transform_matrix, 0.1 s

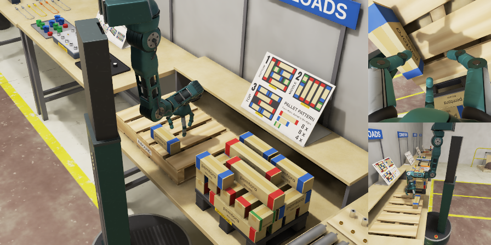R 286 171 195, 1 -1 -100, 79 -61 2, 83, tips 0 -51 153, 43 25 152, -43 25 152. Base. Camera -315 -1627 1520, 27 78 -56, 95 -33 -1
matrix: 0.607 0.795 0.015 0.286 0.795 -0.607 -0.010 0.171 0.001 0.018 -1.000 0.195; gripper: 0.083; thumb: 0.000 -0.051 0.153; index: 0.043 0.025 0.152; middle: -0.043 0.025 0.152
base: 0.000 0.000 0.000

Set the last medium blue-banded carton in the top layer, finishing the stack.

matrix: 0.641 0.768 -0.002 0.234 0.768 -0.641 -0.004 0.184 -0.004 0.001 -1.000 0.200; gripper: 0.084; thumb: 0.000 -0.050 0.153; index: 0.044 0.025 0.153
base: 0.000 0.000 -0.001
